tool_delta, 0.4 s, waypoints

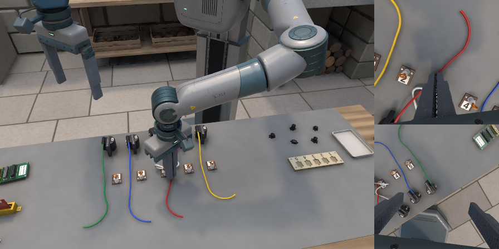R -287 405 594, 0 100 0, -86 0 52, 128. L -45 648 492, 0 100 0, -72 0 -69, 3. Camera 1498, 0 68 74, 100 -1 0

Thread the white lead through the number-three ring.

R499500500500500500500 L515513499500500530497
